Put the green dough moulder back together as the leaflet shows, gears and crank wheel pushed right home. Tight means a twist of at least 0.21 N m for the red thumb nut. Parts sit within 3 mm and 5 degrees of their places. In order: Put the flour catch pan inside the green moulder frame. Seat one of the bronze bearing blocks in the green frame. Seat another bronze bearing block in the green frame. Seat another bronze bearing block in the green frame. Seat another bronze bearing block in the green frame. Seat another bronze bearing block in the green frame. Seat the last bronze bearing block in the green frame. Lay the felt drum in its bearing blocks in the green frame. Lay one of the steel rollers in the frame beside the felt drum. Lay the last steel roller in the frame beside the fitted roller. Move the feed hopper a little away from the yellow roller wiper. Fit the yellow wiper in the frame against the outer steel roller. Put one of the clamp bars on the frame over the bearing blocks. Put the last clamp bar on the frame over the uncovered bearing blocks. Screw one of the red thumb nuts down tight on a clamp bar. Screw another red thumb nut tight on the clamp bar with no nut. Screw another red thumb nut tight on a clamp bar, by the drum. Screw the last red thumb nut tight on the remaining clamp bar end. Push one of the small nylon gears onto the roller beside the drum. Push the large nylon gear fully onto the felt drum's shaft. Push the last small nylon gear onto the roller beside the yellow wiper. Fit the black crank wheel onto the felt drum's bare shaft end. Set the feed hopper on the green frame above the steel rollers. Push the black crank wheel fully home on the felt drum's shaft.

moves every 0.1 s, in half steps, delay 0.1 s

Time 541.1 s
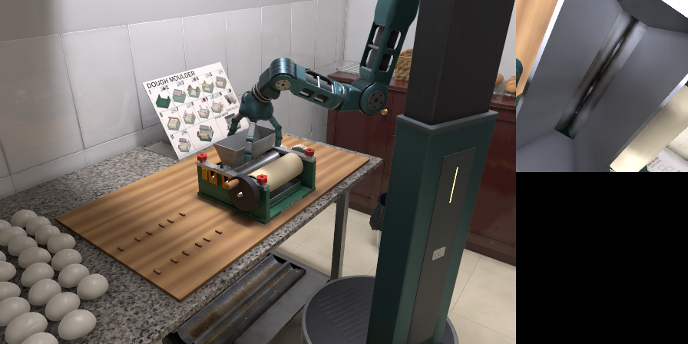C526 R494620534488599508576514437146t500415652i569540652m432539652e575585536

Rt500505500i499499501
Rt500505500
R502494500t500504500
R502482498
R504466497
R506450497
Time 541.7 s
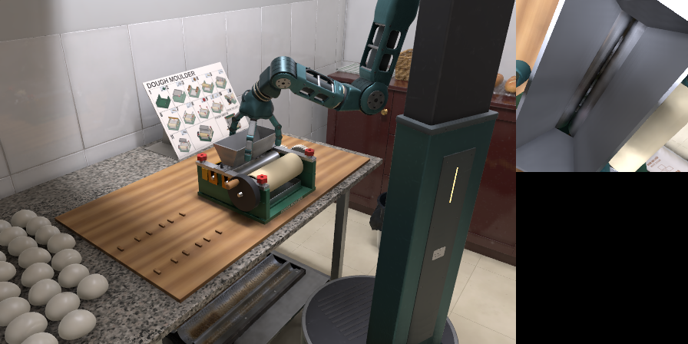C526 R494618534488599508576514437140t500422653i568539653m432539653e574585536

R506440497
R504432497
R502428498
R502426498
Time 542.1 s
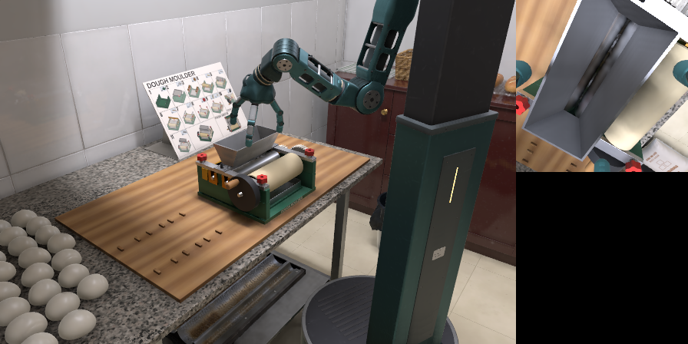C526 R495604533488599508576515437140t500422653i568539653m432539653e568583534

R502432500
R500446500
R500466500
R500484500
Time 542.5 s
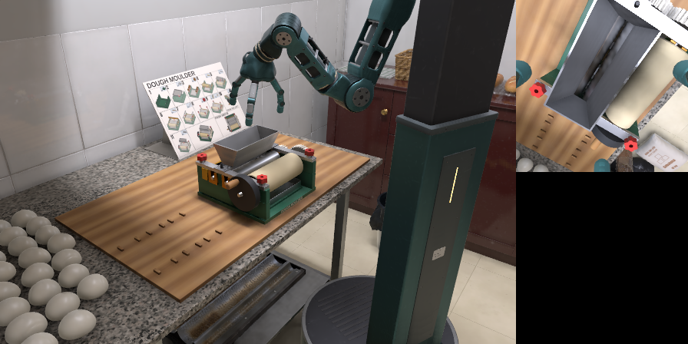C526 R496592533488599508576515437140t500422653i568539653m432539653e563581532

hold
hold
hold
R499506484505492495500t500504500i496498500m504498500
